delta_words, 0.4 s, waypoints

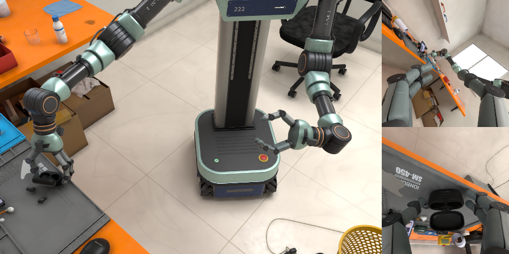R -429 855 590, -6 91 -40, 99 0 -16, 79, tips 0 -48 145, 12 48 147, -12 48 147. L 201 740 663, -97 -24 -6, 16 -79 60, 52, tips 0 35 145, 12 -33 147, -12 -33 147. Camera 885, -1 74 68, 100 1 0

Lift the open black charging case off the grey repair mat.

R right 0 tipaway 0 close 16t500511500i500489500m500489500 L up 1 tipright 1 close 1t500499500i500500500m500500500
